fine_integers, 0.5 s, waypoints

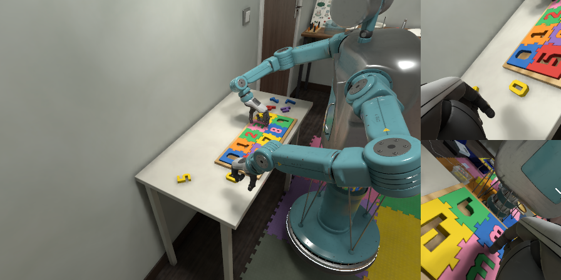R 439 -103 33, -2 2 -100, -97 23 2, 43, tips 15 6 125, 15 85 126, 6 43 73. L 412 380 107, 0 0 -100, -88 48 0, 27, tips 15 -18 124, 16 -76 126, 6 -44 74. Base. Camera 285 982 766, 29 -74 -61, -95 -31 -7
43938,-10346,3342,19420,-24672,-435,4322,1501,620,12457,1475,8539,12582,621,4346,7301,41237,37951,10660,-15945,27039,34,2666,1528,-1801,12436,1552,-7583,12550,613,-4351,7409,0,0,0

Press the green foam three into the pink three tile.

44539,-10508,3596,19420,-24667,-449,4194,1477,792,12457,1479,8580,12581,623,4350,7406,41239,37952,10663,-15945,27039,34,2665,1528,-1766,12471,1553,-7593,12550,614,-4352,7420,17,16,2
